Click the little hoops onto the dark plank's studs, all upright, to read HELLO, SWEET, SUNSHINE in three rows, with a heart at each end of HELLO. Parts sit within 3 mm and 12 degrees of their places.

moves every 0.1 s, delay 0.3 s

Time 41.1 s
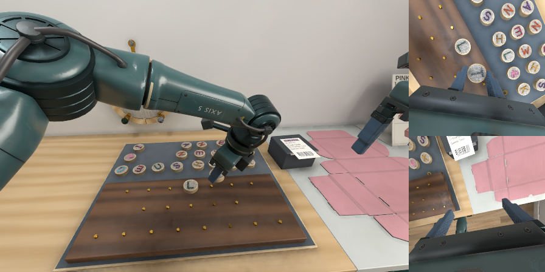C533 R588549316499599515600500508110e631531257 L510585331468592521556500583041e460511295

L508500491500491500500e507505499
hold
hold
hold
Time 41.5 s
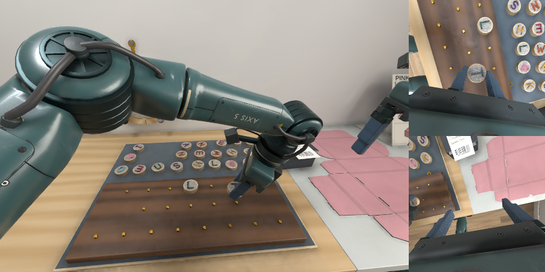C533 R588549316499599515600500508110e631531257 L520585320464592513534500594041e470514293

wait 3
L501511501
L501522501e501515506
L501522501e499517507
L500516500e498514506
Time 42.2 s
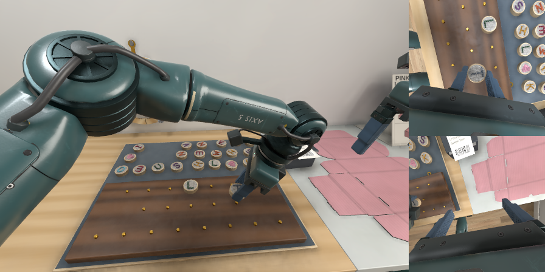C533 R589549316499599515600500508110e631531257 L521585319463592512531500595041e471514293

L500511500
L500509500
L500509500
L500510500
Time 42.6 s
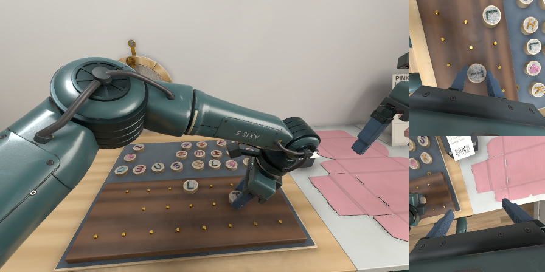C533 R589550316499599515600500508110e631531257 L521593319463592512531501595041e471521296

L500511500500500499500
L500509500
L500503501
L500498501
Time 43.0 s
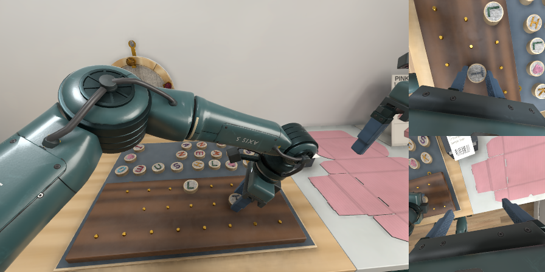C533 R589549316499599515600500508110e631531257 L521596320463592512531500595041e472522297

L500497501
hold
hold
hold
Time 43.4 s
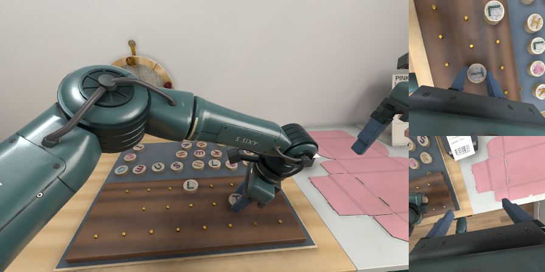C533 R589550316499599515600500508110e631531257 L521595319464592512531500595041e471522296

L500497500500500500510
L500497500500500500509
hold
hold
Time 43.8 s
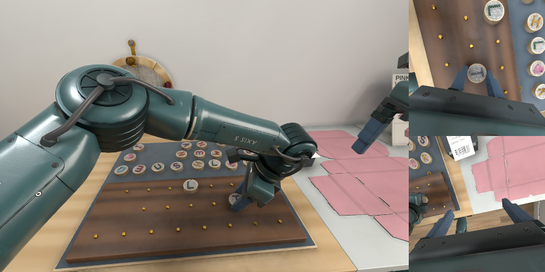C533 R588549316499599515600500508110e631531257 L521595320464593512531500595042e471522296

L500498499
L500486500
L500474502500501501500
L498478511500505501500
L496488522500511501500
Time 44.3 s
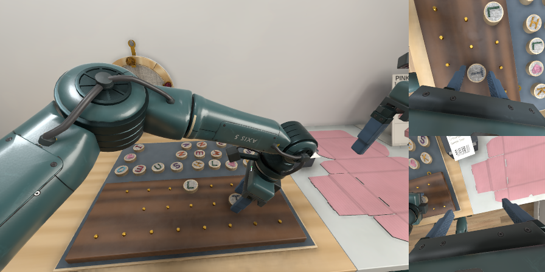C533 R588550316499599515600500508110e631531257 L521594320464593512531500595050e471521296

L494496532500514501500
L493499539501516501500
L492500542501516502500
L492500542501516502500
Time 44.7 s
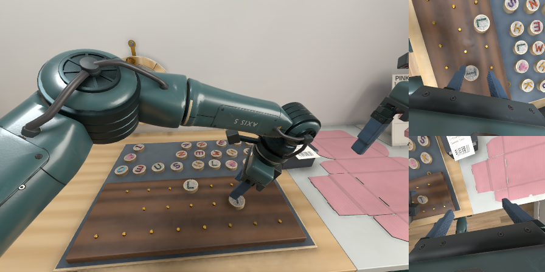C533 R588549316499599515600500508110e631531257 L520586324464592515539500592050e470518296

L493501542501517501500
L493501542502517501500
L493500542502517501500
L494500541501516501500
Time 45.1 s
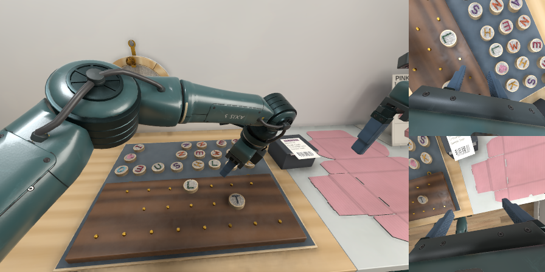C533 R588549316499599515600500508110e631531257 L517585342466591524560501580050e468521297

L493503541501516501500
L494507539502516501500
L495508532502515501500
L497507523502513500500
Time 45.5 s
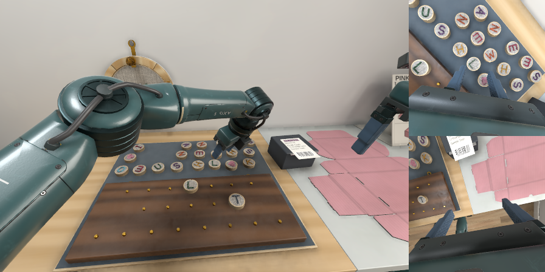C533 R589549316499599515600500508110e631531257 L513585361472590533578500563050e468526299

L499504512501508500500
L500501504
hold
hold
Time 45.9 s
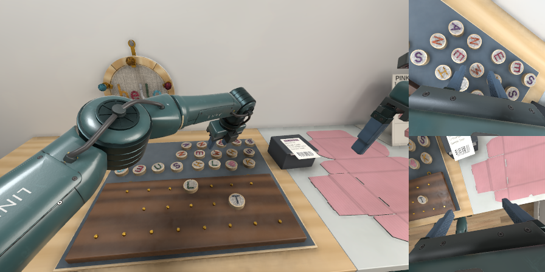C533 R588549316499599515600500508110e631531257 L511588375480589541590500544050e468533300

hold
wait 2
L500513500
L500526499
L501528499
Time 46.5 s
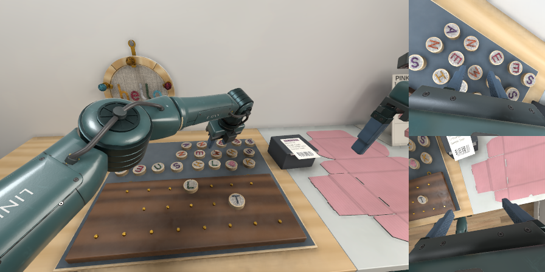C533 R588549316499599515600500508110e631531257 L511589376480589542591500542050e469533300

L500520500
L500510500
hold
hold
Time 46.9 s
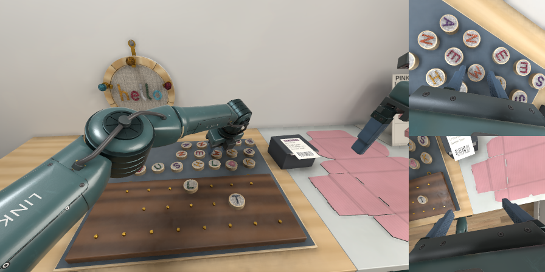C533 R588550316499599515600500508110e631531257 L511597376480589542591500542050e469537301

L500500499500500500480
hold
hold
hold
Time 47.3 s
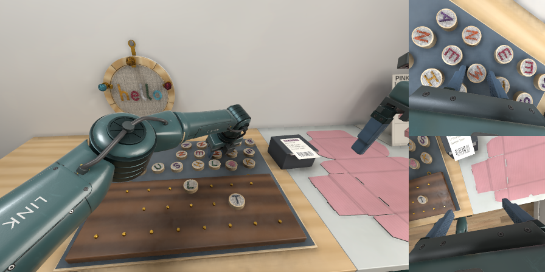C533 R588549316499599515600500508110e631531257 L511600376480589542591500542050e469539301

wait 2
L500497500
L500485501
L500473500500501500500
L496470493500506500500
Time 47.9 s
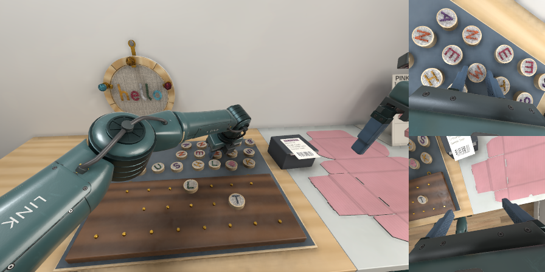C533 R588549316499599515600500508110e631531257 L511600376480589542591500542040e469539301

L491474485500512500500
L486482478500515499500e456465503
L484489473499517499500
L483495471499518500500
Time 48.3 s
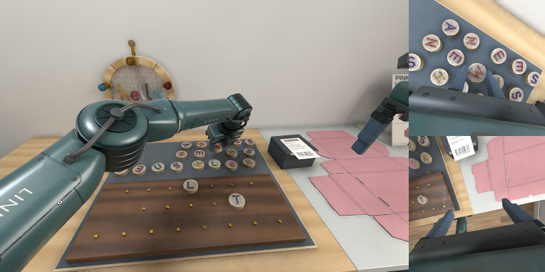C533 R588550316499599515600500508110e631531257 L510590375482589543592500539040e465532301

L483499470499518500500
L483501470499517500500
L483501470499517500500
L483500470500518500500
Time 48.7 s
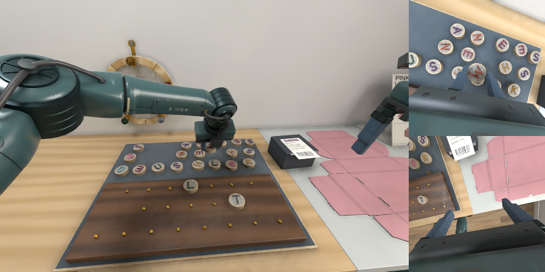C533 R589549316499599515600500508110e631531257 L504585364494588546599500514040e445519301

L483500471500518500500
L483500470499517500500
L484501470499517500500
L483500470499517500500
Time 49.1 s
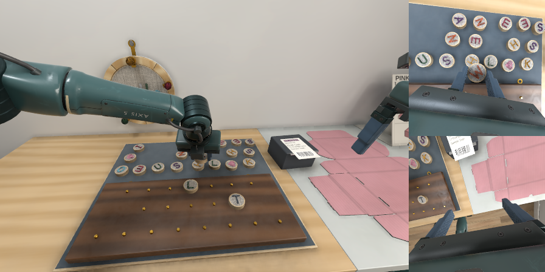C533 R589549316499599515600500508110e631531257 L497585350506588546599500487040e427514297

L483500470500518500500e467499483
L483500470500518500500e468500482
L483501470499517500500e469503481
L483500470499517500500
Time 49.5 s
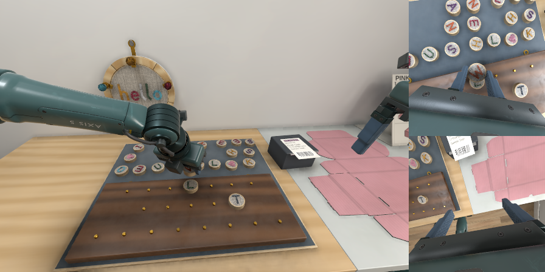C533 R588549316499599515600500508110e631531257 L489585337518589543592500462040e411513291

L484500471500517500500
L487500476500516500500
L490500482499514500500
L495500491499508500500
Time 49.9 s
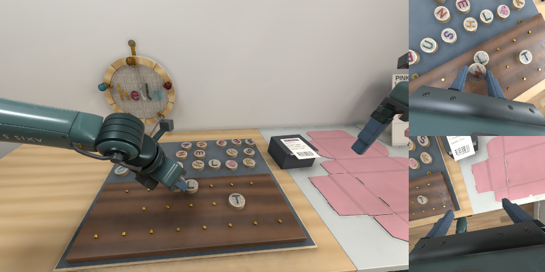C533 R589549316499599515600500508110e631531257 L482585324529589536579500439040e397514283

hold
hold
L500500500
hold
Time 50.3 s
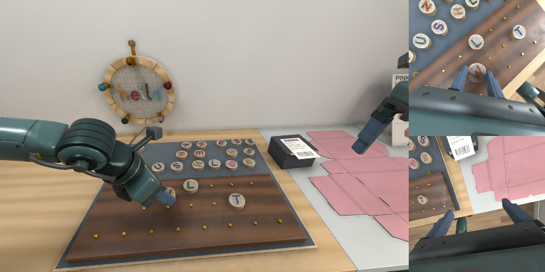C533 R589549316499599515600500508110e631531257 L477585316535589530565499424040e389518276

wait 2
L499511500
L498520501
L498520501
L499515500
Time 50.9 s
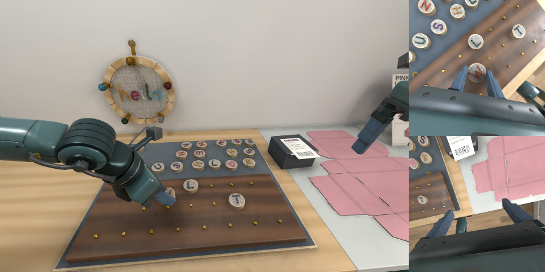C533 R588549316499599515600500508110e631531257 L477585316535589530565499424040e389518276

L500511499e502501503
L500510500
L500510501
L500510500
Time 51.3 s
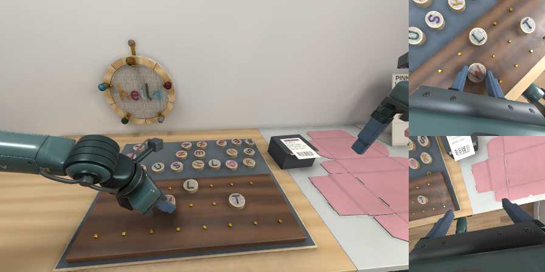C533 R588549316499599515600500508110e631531257 L477592316535589530565499424040e389521278

L499511499
L499509500499499501500
L499504500
L499499500
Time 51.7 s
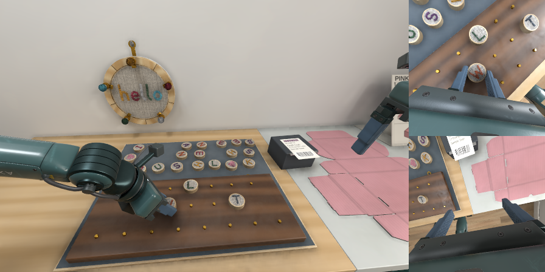C533 R588549316499599515600500508110e631531257 L477595316536588531565500424040e389522279

L500498500
hold
hold
hold
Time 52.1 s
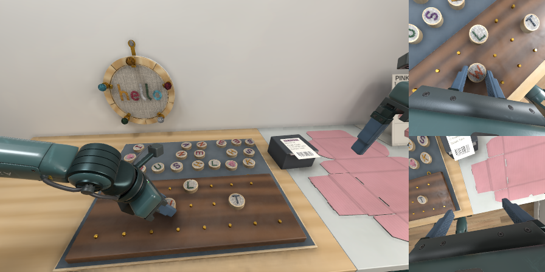C533 R589550316499599515600500508110e631531257 L477595316536588531566500425040e389522279

L500498500500500500510
L499498500500500500509
hold
L500500500
L500498500
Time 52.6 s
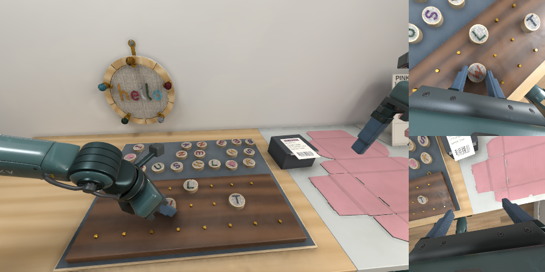C533 R589549316499599515600500508110e631531257 L477595316535589530566500425041e389522279

L500486500
L501474502500499500500
L504478512499496501500
L507490523498492502500e519488512
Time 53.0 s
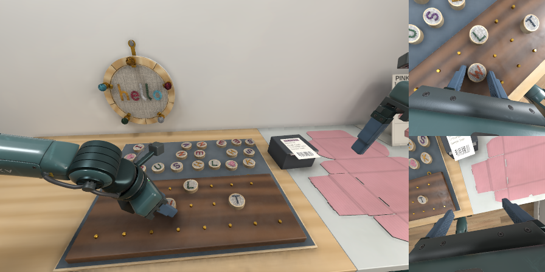C533 R588549316499599515600500508110e631531257 L477594316535589530566500425049e389521279

L510498534497488503500
L513500541497487503500
L514501544497487503500
L514501545497487503500
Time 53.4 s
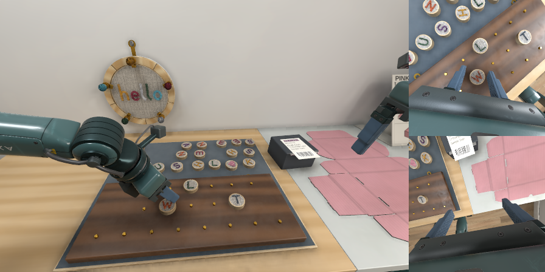C533 R589549316499599515600500508110e631531257 L478586321532590531571499429049e393517280

L514501545497486503500
L514500544497486502500e539502519
L514500544497487502500
L514501544497487502500
